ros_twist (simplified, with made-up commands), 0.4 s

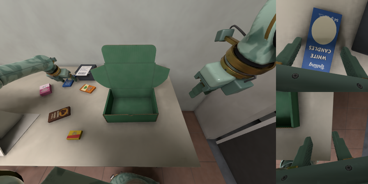R 436 -139 242, 27 6 -96, 43 -90 6, 40. L 601 620 17, 39 12 -91, 30 -95 0, 79. Base. Head 12 48. Camera 200 17 464, 65 14 -74, 21 -98 0

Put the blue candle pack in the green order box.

right_twist: {linear: {x: 0.000, y: 0.000, z: 0.000}, angular: {x: 0.00, y: 0.00, z: 0.00}}
right_gripper: {position: 0.040}
left_twist: {linear: {x: -0.001, y: 0.000, z: -0.001}, angular: {x: 0.00, y: 0.00, z: 0.00}}
left_gripper: {position: 0.045}
cmd_vel: {linear: {x: 0.000, y: 0.000}, angular: {z: 0.000}}
head: {pan: 0.00, tilt: 0.00}
